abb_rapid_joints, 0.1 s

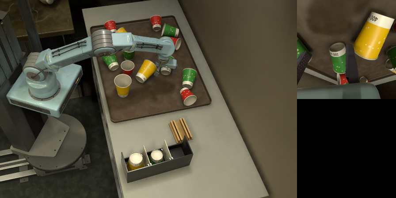R joints -7 52 31 72 -43 78 -86, 620 250 953, -10 4 -99, -97 -21 9, 72. Torso joints 524. Base. Camera 831 -904 2335, -12 56 -82, 96 29 5
MoveAbsJ [-6.9,51.9,30.8,72.3,-43.0,77.7,-86.2], vmax, fine, tool0;
g_MoveTo 71.5;
Set_torso [524.4];
Set_base [0.0,0.0,0.0];

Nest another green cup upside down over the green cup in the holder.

MoveAbsJ [-9.7,56.7,33.4,64.7,-41.6,82.0,-85.4], vmax, fine, tool0;
Set_base [0.1,0.0,0.0];
